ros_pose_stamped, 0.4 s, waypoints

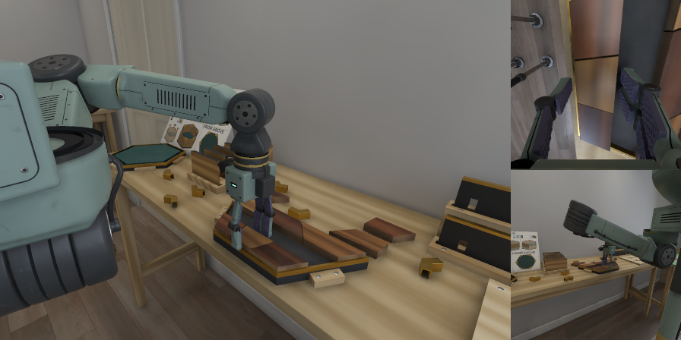R 534 -10 49, 0 0 -100, 99 -10 0, 60. Camera 176 -309 377, 72 58 -38, 63 -78 2
pose: {position: {x: 0.5341, y: -0.0100, z: 0.0492}, orientation: {x: -0.742, y: -0.671, z: 0.000, w: 0.002}}
gripper: {position: 0.0597}

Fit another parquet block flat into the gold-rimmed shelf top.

pose: {position: {x: 0.5379, y: -0.0079, z: 0.0637}, orientation: {x: -0.742, y: -0.671, z: 0.001, w: 0.001}}
